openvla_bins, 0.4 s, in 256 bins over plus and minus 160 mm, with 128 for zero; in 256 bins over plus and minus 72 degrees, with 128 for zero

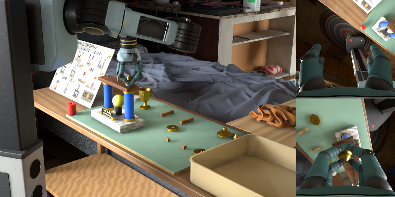R -71 -62 1648, 0 95 31, -95 10 -29, 0, tips 19 -2 129, 19 5 130, -19 5 130, -19 -1 126. L -487 -349 1728, 0 95 31, 95 10 -31, 112, tips 19 66 131, 19 -66 131, -19 -66 131, -19 66 131. Base. Camera 654, 0 -95 -31

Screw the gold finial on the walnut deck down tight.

128 128 128 128 203 153 0 128 128 128 128 128 128 128 128 128 128 128 128 128 128 128 128 128 128 255 128 128 128 128 128 128 128 128 128 128 128 128 128 128 128
